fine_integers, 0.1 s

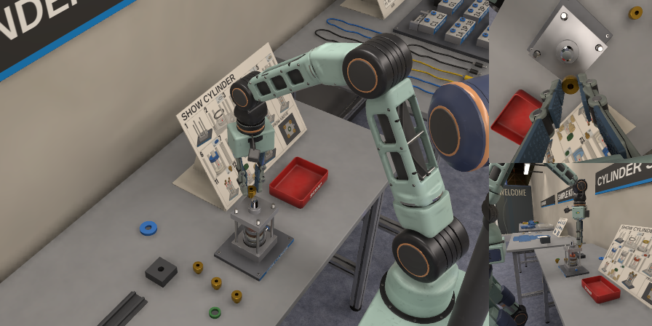R 488 -103 186, -1 0 -100, 62 78 0, 23. Camera -104 858 1289, 40 -62 -67, -85 -53 -1
48803,-10312,18553,-10324,-29615,18,2330

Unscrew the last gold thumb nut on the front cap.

48826,-10299,18436,-10221,-29659,22,1392
